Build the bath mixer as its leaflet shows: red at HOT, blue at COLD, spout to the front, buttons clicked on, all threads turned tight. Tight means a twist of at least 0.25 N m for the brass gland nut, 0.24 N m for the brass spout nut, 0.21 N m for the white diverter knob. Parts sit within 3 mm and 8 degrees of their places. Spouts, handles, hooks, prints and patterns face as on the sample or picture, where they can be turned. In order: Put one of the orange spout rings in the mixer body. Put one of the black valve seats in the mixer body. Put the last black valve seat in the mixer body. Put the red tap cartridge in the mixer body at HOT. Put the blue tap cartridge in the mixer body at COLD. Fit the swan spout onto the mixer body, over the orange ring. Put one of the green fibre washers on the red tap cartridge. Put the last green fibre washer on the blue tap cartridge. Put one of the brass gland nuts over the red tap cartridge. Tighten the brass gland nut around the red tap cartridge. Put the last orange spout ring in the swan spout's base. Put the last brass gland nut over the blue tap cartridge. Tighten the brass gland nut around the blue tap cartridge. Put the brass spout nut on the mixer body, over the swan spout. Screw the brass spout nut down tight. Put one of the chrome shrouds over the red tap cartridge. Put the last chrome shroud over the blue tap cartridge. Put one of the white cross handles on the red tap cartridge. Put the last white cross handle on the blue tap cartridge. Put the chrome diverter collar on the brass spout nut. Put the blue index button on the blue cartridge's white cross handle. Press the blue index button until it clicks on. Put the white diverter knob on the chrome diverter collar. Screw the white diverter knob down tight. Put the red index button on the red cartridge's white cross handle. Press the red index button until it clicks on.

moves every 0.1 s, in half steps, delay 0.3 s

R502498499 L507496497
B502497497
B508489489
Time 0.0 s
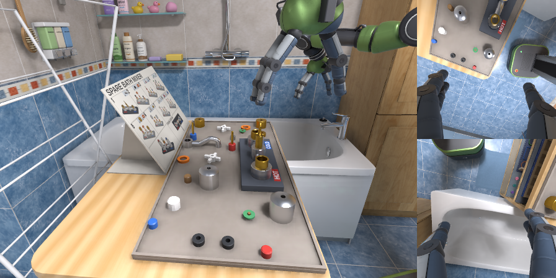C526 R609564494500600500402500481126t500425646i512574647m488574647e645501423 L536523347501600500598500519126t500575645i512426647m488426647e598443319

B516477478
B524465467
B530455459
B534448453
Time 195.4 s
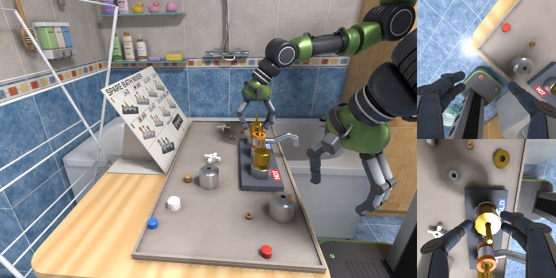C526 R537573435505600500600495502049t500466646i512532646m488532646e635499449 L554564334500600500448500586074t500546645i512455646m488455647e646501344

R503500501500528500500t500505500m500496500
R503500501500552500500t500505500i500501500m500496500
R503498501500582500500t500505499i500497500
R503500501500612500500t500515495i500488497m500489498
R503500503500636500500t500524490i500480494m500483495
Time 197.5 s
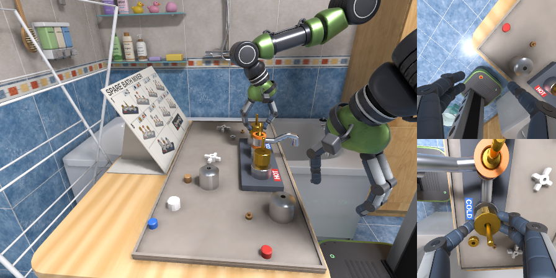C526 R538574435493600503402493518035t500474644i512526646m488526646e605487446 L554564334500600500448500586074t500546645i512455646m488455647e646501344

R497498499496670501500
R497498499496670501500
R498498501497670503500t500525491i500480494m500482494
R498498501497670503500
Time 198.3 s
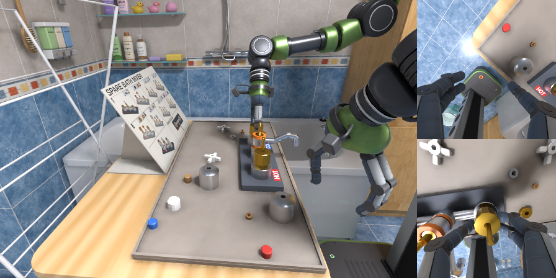C526 R538574434503600507536492593036t500473645i512526646m488526646e626497451 L554564334500600500448500586074t500546645i512455646m488455647e646501344

R499496503498612507500
hold
R500496500500534504500
hold
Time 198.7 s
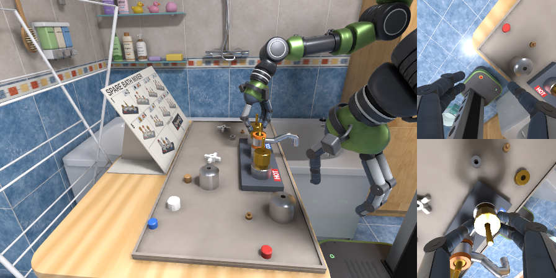C526 R537574435506600503591493541036t500473645i512526646m488526646e634499450 L554564334500600500448500586074t500546645i512455646m488455647e646501344

hold
hold
hold
hold
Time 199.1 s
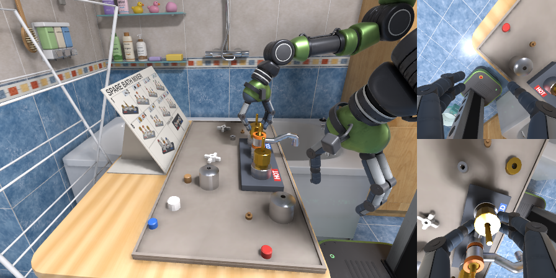C526 R537574435505600502596494528036t500473645i512526646m488526646e635499450 L554564334500600500448500586074t500546645i512455646m488455647e646501344

hold
hold
R501494502
Rt500524492
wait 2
R500496500500494500500t500516495i500487496m500488496
R500496500500486500500t500504499i500497499m500497499
R502496499500464500500t500499500i500501500m500501500
R503496501500440500500t500497500i500502500m500502500
R504496500500406500500t500497500i500502500m500503500
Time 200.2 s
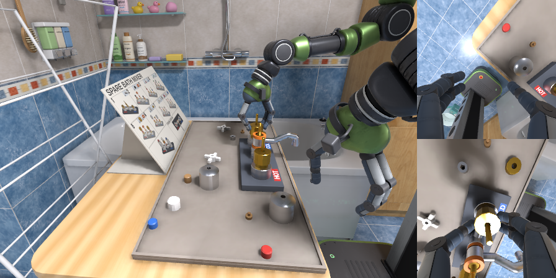C526 R537574435505600502596494529036t500473645i512527646m488526646e635499450 L554564334500600500448500586074t500546645i512455646m488455647e646501344

R504498500500380500500t500496500i500503500m500503500
R504500499497356499500
R501498497497342499500
R501498497496334500500m500501500
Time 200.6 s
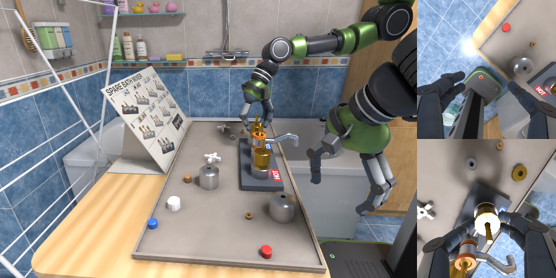C526 R537573435505600504582493557043t500469645i512530646m488530646e633498451 L554564334500600500448500586074t500546645i512455646m488455647e646501344

R501496497496332500500
R502496499496330500500
R504496499497330499500i500501500
R504496499497330499500m500501500
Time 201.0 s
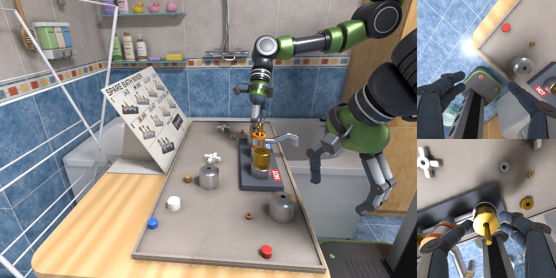C526 R538574435501600507515493599047t500467645i512531646m488531646e622495451 L554564334500600500448500586074t500546645i512455646m488455647e646501344

R504496499499330498500t500499500
R504496500499332496500
R504498500500332496500
R504498500500332496500
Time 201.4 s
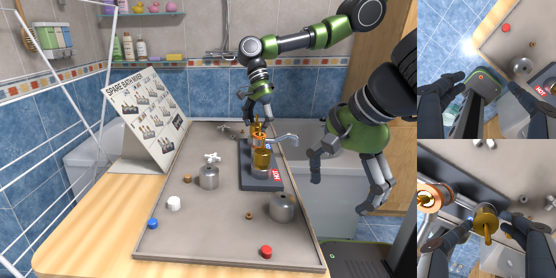C526 R537574435495600505433493574048t500467645i512532646m488532646e610490450 L554564334500600500448500586074t500546645i512455646m488455647e646501344

R504498500501330497500
R505496502501330497500
R503496503501330497500
R503496503501330497500
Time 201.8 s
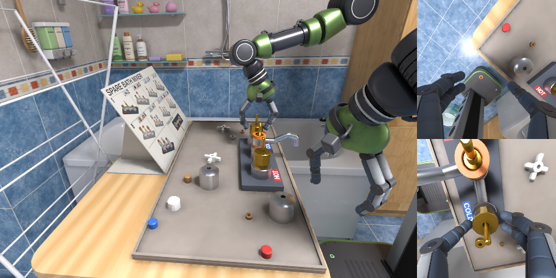C526 R537574435493600500400493496049t500467645i512532646m488532646e604486445 L554564334500600500448500586074t500546645i512455646m488455647e646501344

R503498503504330499500
R501498504504332499500
R503498503504332500500
R501498502502330499500
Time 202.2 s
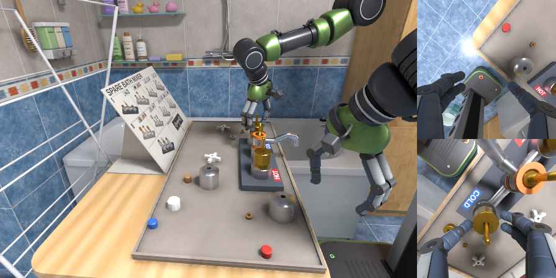C526 R537574435496600495440493420049t500467645i512532646m488532646e610490442 L554564334500600500448500586074t500546645i512455646m488455647e646501344

R503498501503330501500
R501498502501330502500
R501498502501332502500
R501498502501340502500
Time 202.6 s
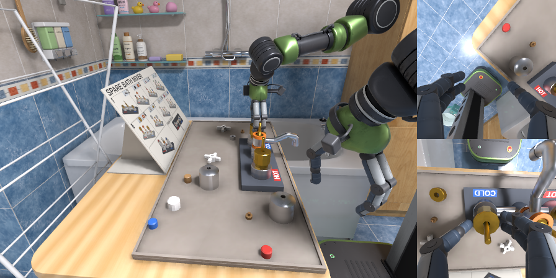C526 R537574435502600494524494403049t500467645i512532646m488532646e623495444 L554564334500600500448500586074t500546645i512455646m488455647e646501344

R501496502501348504500
R499496503500372504500
R496496501500414506500
R496496501500454504500
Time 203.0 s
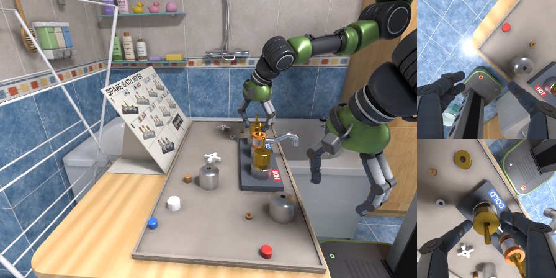C526 R538574435507600497589493456049t500467645i512532646m488532646e633498448 L554564334500600500448500586074t500546645i512455646m488455647e646501344

hold
hold
hold
R503500501
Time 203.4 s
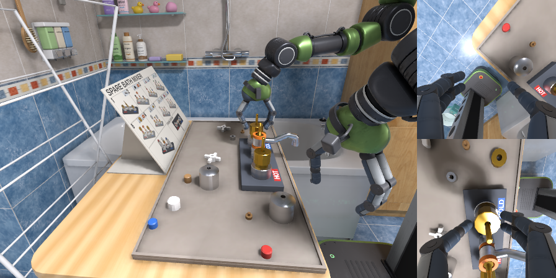C526 R537573435505600500600495500049t500467645i512532646m488532646e635499449 L554564334500600500448500586074t500546645i512455646m488455647e646501344

hold
R503500501500502500500t500504500i500495500m500495500
R503498501500512500500
R503498501500528500500t500504500i500495500
R503498501500554500500t500504500i500495500m500501500
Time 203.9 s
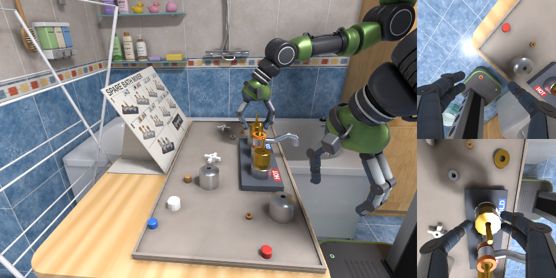C526 R537573435505600500600495501047t500467645i512531646m488531646e635499449 L554564334500600500448500586074t500546645i512455646m488455647e646501344

R503498501500582500500t500504500i500501500m500501500
R503500501500612500500t500502500i500498500m500498500
R503500501501636502500t500512497i500490498m500489498
R501500504503654501500t500522492i500481494m500481495
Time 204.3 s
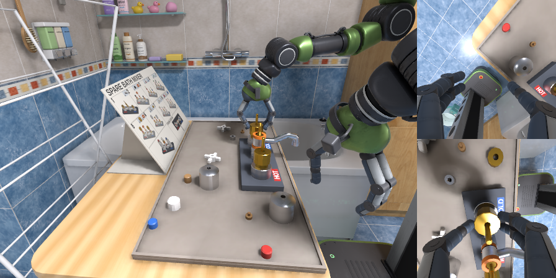C526 R537573435506600499598494480040t500471645i512528647m488530647e635499449 L554564334500600500448500586074t500546645i512455646m488455647e646501344

R503498503503662501500t500526489i500479493m500481494
R503498503503666501500t500526490
R503498501503668501500t500526490i500479493m500481494
R503498501503668501500
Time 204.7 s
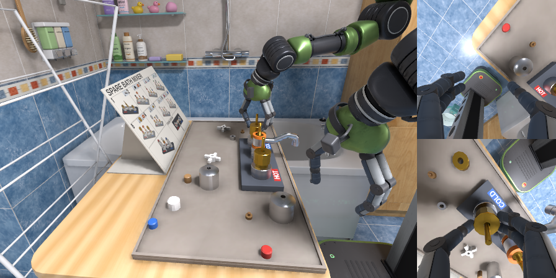C526 R538574435504600495559494419036t500473645i512526646m488526646e627497445 L554564334500600500448500586074t500546645i512455646m488455647e646501344

R503496501502668499500
R503496501502668499500
R502496499501668497500
R502496499501668497500
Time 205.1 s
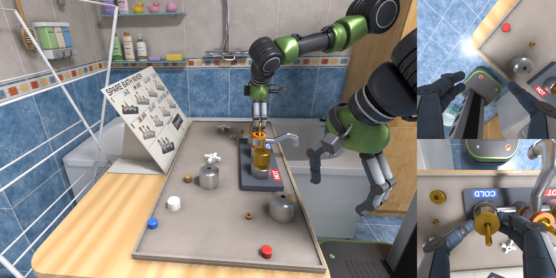C526 R538574435498600494476494403036t500473644i512526646m488526646e615492442 L554564334500600500448500586074t500546645i512455646m488455647e646501344

R502496499499668498500
R502496499499668498500
R501496497498668501500
R501498497497668499500
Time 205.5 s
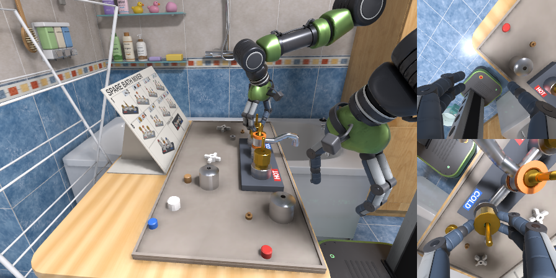C526 R538574435494600498410494456036t500473644i512526646m488525646e605487443 L554564334500600500448500586074t500546645i512455646m488455647e646501344

R499498498498668501500
R499498498496668501500
R499498498496670501500
R497498499496670501500
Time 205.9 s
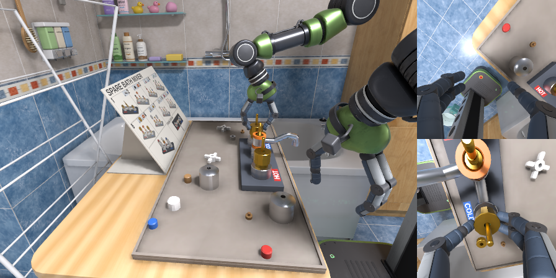C526 R538574435494600504408493539036t500473644i512526646m488525646e606488448 L554564334500600500448500586074t500546645i512455646m488455647e646501344

R497498499496670501500
R498498501497670503500
R498498501497670503500
R498498501498670505500
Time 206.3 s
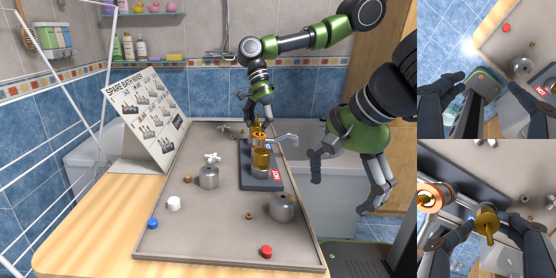C526 R538574435499600507471493595036t500473644i512526646m488525646e616493451 L554564334500600500448500586074t500546645i512455646m488455647e646501344

R499498503498666505500
R499498503498658505500
R499496503498646507500
R498496501498612507500
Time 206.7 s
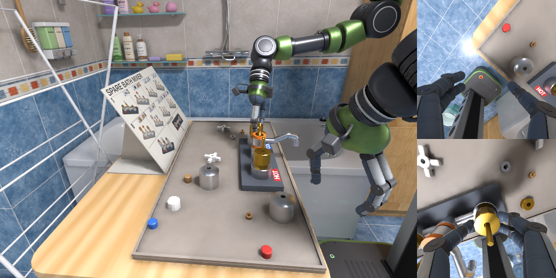C526 R537574435505600506555492583036t500473644i512526646m488525646e629497451 L554564334500600500448500586074t500546645i512455646m488455647e646501344

R498496501498570507500
hold
Rt500525491m500482495
Rt500519494i500484495m500487496
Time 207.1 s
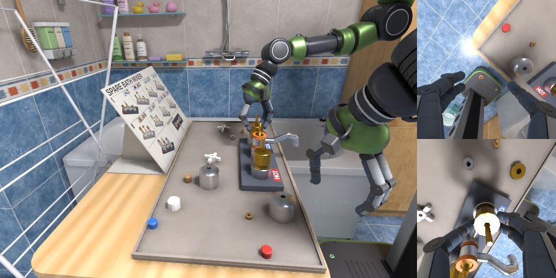C526 R537574435506600502594494533036t500473644i512526646m488525646e635499450 L554564334500600500448500586074t500546645i512455646m488455647e646501344

R500496500501502502500t500518495i500485496m500488497
Rt500520494i500483495m500486496
Rt500523492i500480494m500483495
Rt500526490i500478493m500481494
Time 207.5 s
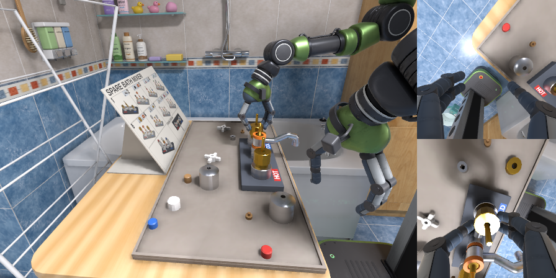C526 R537574435505600502596495528036t500473645i512526646m488526646e635499450 L554564334500600500448500586074t500546645i512455646m488455647e646501344

Rt500523492i500480494m500483495
R500498500500496500500t500511497i500491498m500492498
R500498500500490500500t500499500i500501500m500501500
R500498500500472500500t500498500i500502500m500502500
R503498501500448500500t500497500i500502500m500502500
R504498500500416500500t500496500i500502500m500503500
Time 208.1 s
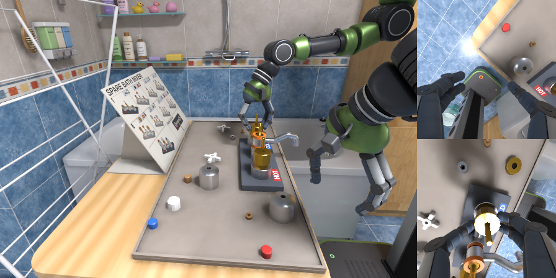C526 R537574435505600502596495528037t500473645i512527647m488527646e635499450 L554564334500600500448500586074t500546645i512455646m488455647e646501344

R504500500500388500500
R502498499498364501500t500499500
R501498497498348501500
R501498497498338501500t500499500i500501500m500501500
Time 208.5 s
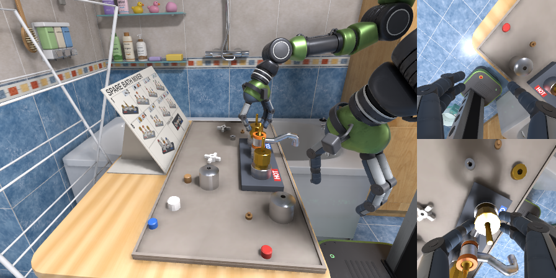C526 R537574435505600504584494554044t500469645i512530647m488530646e633499451 L554564334500600500448500586074t500546645i512455646m488455647e646501344

R501496497498334501500
R502496499497332499500i500501500
R502496499497332497500i500501500m500501500
R504496499497332497500t500499501
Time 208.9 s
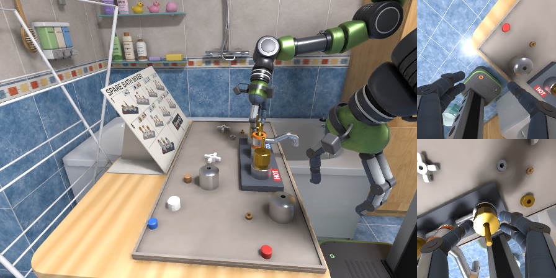C526 R538574435501600507523493597046t500468645i512531647m488531646e623496451 L554564334500600500448500586074t500546645i512455646m488455647e646501344

R504496500499332496500
R504496500499332496500
R504496500499332496500
R504496500499332496500
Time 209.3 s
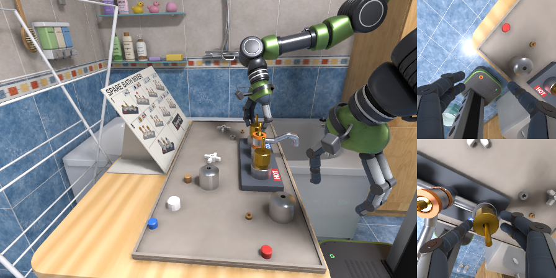C526 R537574435496600505440493580048t500467645i512532647m488532646e610490450 L554564334500600500448500586074t500546645i512455646m488455647e646501344

R504498500501332497500
R504498500501334497500
R504498500501334497500
R503496503501332497500
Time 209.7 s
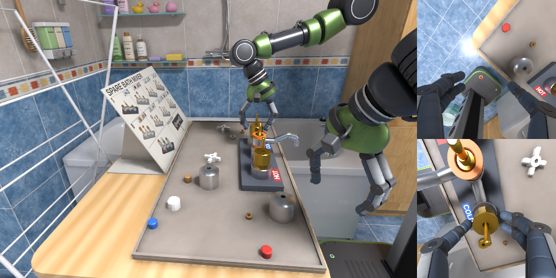C526 R537574435493600500400493504049t500466646i512532647m488532646e604486445 L554564334500600500448500586074t500546645i512455646m488455647e646501344

R503498503502332499500
R503498503504332499500
R503498503504332499500
R501498504504332500500
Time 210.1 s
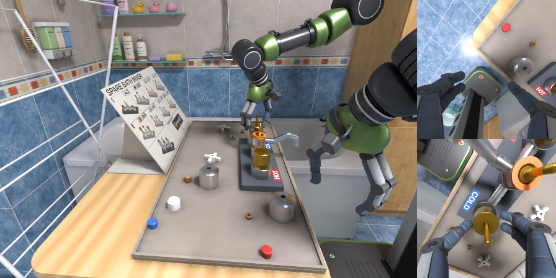C526 R537574435496600495432493427049t500466646i512532647m488532646e609489442 L554564334500600500448500586074t500546645i512455646m488455647e646501344

R501498504503332501500
R501498502503332501500
R501498502501332502500
R501496502501338502500
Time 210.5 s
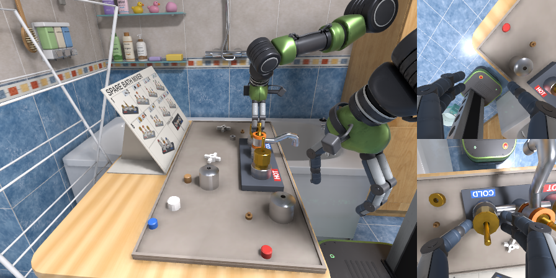C526 R537574435501600494513494401049t500466646i512532647m488532646e621495443 L554564334500600500448500586074t500546645i512455646m488455647e646501344

R501498502501348502500
R498496501501364504500
R498496501500402504500
R499498503500442504500
